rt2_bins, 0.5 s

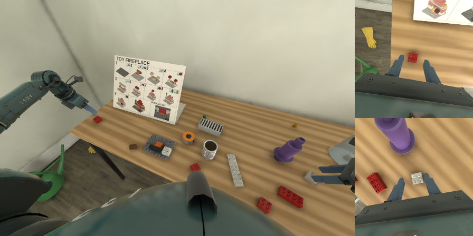R 340 -466 57, 30 25 -92, 63 -78 0, 51. L 516 520 83, 29 -12 -95, -38 -92 0, 51. Base. Camera 110 11 499, 70 10 -71, 14 -99 0

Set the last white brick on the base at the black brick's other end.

0 130 124 126 129 127 128 138 128 128 128 128 128 128 138 128 128 128
